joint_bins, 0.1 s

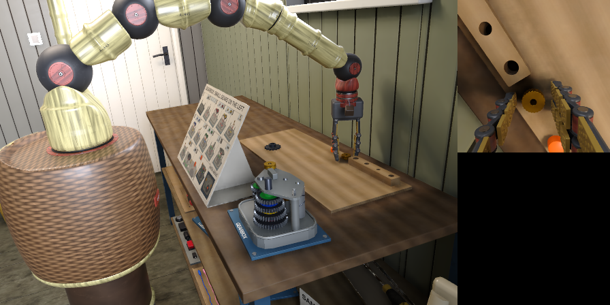R joints -13 60 19 46 0 54 -66, 803 174 33, 0 0 -100, -98 19 0, 44. Torso joints 252. Base. Camera 428 -911 494, -1 93 -36, 99 -3 -10

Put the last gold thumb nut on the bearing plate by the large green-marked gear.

128 128 128 128 128 128 128 35 128 128 128 128
